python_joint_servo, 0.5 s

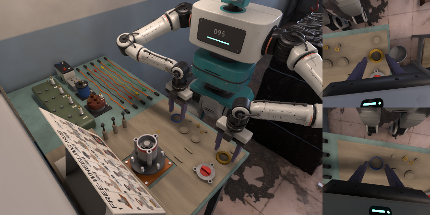R joints 70 30 -99 127 64 -86 105, 281 -81 845, 0 0 -100, 10 100 0, 66. L joints 72 57 -96 126 69 -79 66, 338 222 849, 0 0 -100, 9 100 0, 71. Torso joints 408. Base. Camera 919 358 1602, -56 -47 -68, -65 76 1
right.servo_j([1.214, 0.521, -1.720, 2.214, 1.123, -1.507, 1.830])
right.gripper.move(0.066)
left.servo_j([1.253, 1.003, -1.676, 2.195, 1.206, -1.377, 1.145])
left.gripper.move(0.071)
torso.move(0.408)
base.move(0.000, 0.000, 0.000)

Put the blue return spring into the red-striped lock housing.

right.servo_j([1.178, 0.519, -1.749, 2.182, 1.071, -1.478, 1.818])
left.gripper.move(0.070)
